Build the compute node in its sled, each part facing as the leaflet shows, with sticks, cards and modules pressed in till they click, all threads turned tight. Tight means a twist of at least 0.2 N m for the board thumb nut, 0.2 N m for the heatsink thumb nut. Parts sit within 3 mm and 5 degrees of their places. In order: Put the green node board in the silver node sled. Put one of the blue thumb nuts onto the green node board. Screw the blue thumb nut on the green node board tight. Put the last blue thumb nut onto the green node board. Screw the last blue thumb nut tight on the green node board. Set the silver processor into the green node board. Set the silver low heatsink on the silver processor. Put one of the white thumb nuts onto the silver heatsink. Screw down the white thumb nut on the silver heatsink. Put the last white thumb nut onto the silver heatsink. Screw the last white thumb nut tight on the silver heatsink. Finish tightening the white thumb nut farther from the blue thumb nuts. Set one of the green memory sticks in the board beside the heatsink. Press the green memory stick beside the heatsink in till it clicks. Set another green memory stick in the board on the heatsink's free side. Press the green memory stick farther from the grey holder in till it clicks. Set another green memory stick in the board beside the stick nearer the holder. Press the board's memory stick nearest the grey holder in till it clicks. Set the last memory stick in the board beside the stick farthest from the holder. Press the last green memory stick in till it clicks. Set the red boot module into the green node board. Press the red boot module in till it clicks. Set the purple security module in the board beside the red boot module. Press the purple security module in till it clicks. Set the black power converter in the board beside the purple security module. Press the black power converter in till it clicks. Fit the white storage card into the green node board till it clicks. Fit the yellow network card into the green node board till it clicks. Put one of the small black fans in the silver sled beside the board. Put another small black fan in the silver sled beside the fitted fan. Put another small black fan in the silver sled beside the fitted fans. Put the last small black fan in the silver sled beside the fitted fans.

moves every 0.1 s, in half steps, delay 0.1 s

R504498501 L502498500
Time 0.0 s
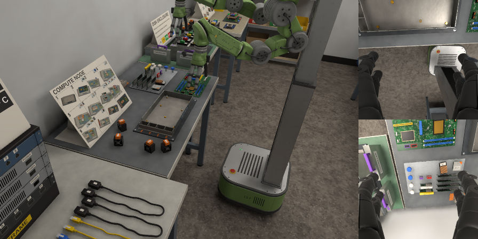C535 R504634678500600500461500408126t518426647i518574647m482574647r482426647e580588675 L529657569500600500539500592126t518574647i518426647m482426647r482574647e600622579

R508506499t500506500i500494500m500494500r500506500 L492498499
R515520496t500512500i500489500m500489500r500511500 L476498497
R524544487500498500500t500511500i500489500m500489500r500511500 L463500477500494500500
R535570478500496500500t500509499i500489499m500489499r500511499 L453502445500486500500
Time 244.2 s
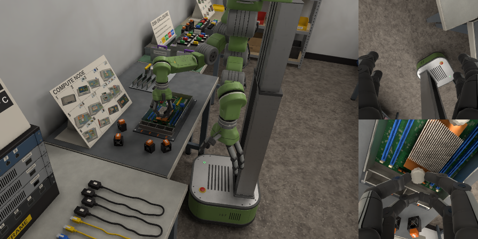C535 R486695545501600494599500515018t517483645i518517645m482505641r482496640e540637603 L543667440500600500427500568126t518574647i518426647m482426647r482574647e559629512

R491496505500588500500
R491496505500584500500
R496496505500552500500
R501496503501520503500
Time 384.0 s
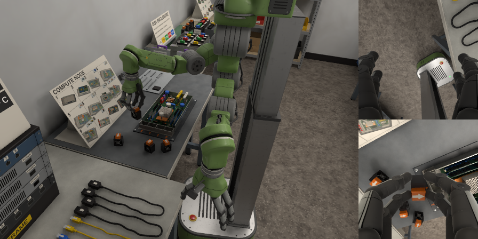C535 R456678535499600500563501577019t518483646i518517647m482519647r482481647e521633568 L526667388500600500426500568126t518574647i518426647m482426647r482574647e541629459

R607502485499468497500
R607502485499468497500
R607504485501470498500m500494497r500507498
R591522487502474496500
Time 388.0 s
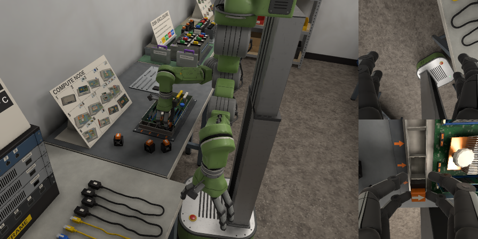C535 R491696530500600500533500594033t518476646i518524647m482520644r482480644e550646579 L526667388500600500426500568126t518574647i518426647m482426647r482574647e541629459

R501472503m500503502r500497502
R502466501m500504502r500497502
R502468501r500497502
R502482501r500498501
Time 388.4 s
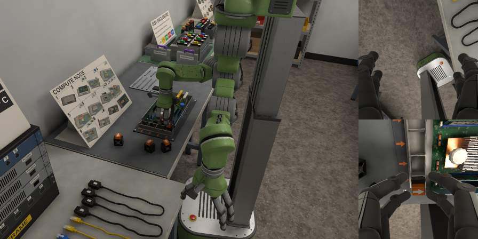C535 R491691530500600500533500594033t518476646i518524647m482523646r482477646e549644578 L526667388500600500426500568126t518574647i518426647m482426647r482574647e541629459

R501494503
hold
hold
R494496498500512500500t500499500m500501500
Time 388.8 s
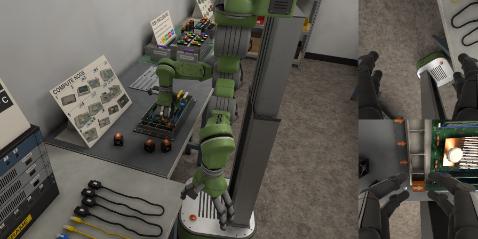C535 R491689530500600500533500594033t518476646i518524647m482524646r482476647e549643578 L526667388500600500426500568126t518574647i518426647m482426647r482574647e541629459

R485494494500526500500
R472496488500546500500
R461498483500564500500
R456498481500574500500
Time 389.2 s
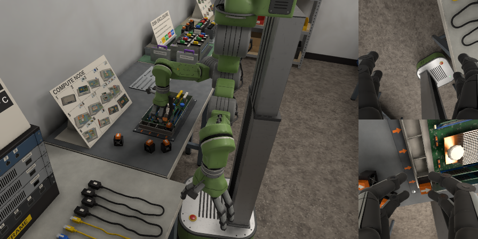C535 R486688528501600500556500583034t518475646i518524647m482525646r482476647e546643576 L526667388500600500426500568126t518574647i518426647m482426647r482574647e541629459

R455498478500578500500
R455498478500578500500
R457498479499578502500
R456498481499578502500
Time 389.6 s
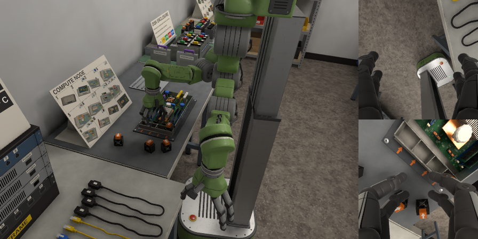C535 R476688523501600500593499538034t518475646i518524647m482525646r482475647e537644569 L526667388500600500426500568126t518574647i518426647m482426647r482574647e541629459

R456500481499578502500
R455498478499578502500
R455498478499578502500
R454498480500578500500
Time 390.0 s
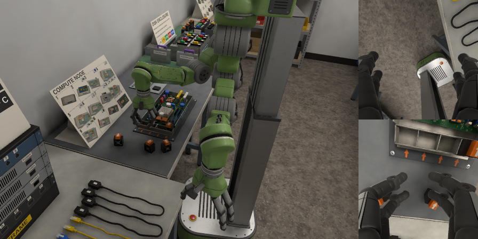C535 R466688518500600500598500480034t518475646i518524647m482525646r482475647e528643564 L526667388500600500426500568126t518574647i518426647m482426647r482574647e541629459

R457498479500578500500
R457498479499578502500
R456498481499578502500
R456496481499578502500
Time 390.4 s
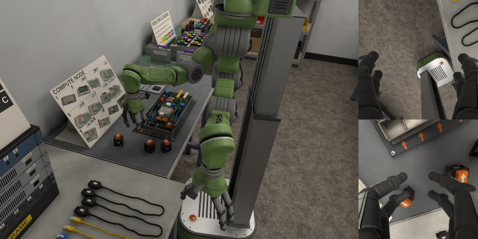C535 R456689513500600500570500429034t518475646i518524647m482525646r482475647e519640558 L526667388500600500426500568126t518574647i518426647m482426647r482574647e541629459

R455498478499578502500
R455500478499576502500
R460504482499570502500
R472514488499552502500
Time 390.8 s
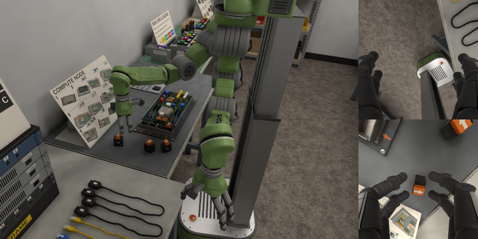C535 R445689508500600500520500402034t518475646i518524647m482525646r482475647e510633552 L526667388500600500426500568126t518574647i518426647m482426647r482574647e541629459

R487522494499528502500
R498514499497512501500
R502504501
R502498501499500502500
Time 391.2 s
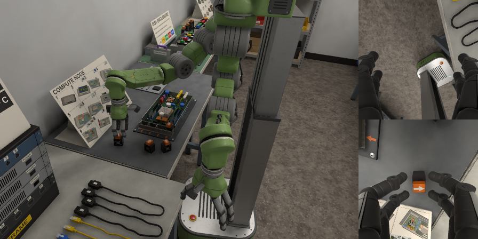C535 R442692507500600500500500400034t518475646i518524647m482525646r482475647e506630550 L526667388500600500426500568126t518574647i518426647m482426647r482574647e541629459

hold
R504500502
R504508500
R504518500
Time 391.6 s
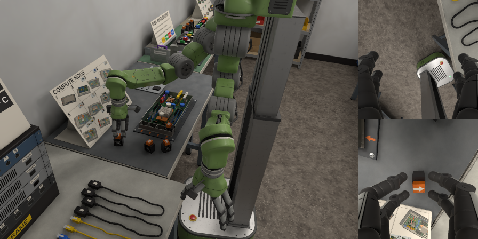C535 R442693506499600500500500400034t518475646i518524647m482525646r482475647e507631550 L526667388500600500426500568126t518574647i518426647m482426647r482574647e541629459

R504524500
R504522502
R504512502
hold
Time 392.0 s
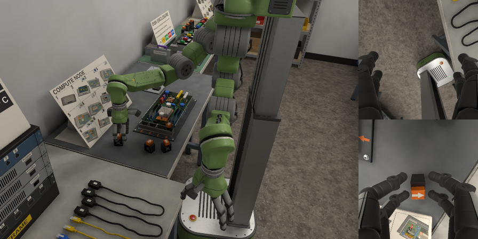C535 R443698506499600500500500400034t518475646i518524647m482525646r482475647e507631550 L526667388500600500426500568126t518574647i518426647m482426647r482574647e541629459

hold
Rt500502500i500497500m500498500r500503500
Rt500504500i500495500m500495500r500506500
Ri500495500
Rt500504500i500495500m500495500r500505500
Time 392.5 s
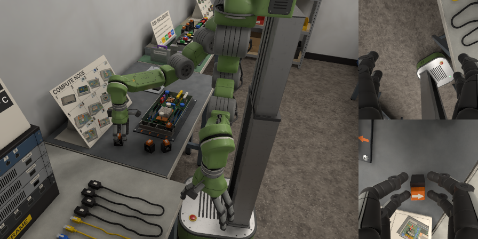C535 R443698506499600500500500400027t518478646i518521647m482522646r482480647e507631550 L526667388500600500426500568126t518574647i518426647m482426647r482574647e541629459

Rt500504500m500496500
Rt500503499i500494498m500495498r500507498
Rt500513495i500479491m500478491r500523490
Rt500523489i500466481m500465481r500536480
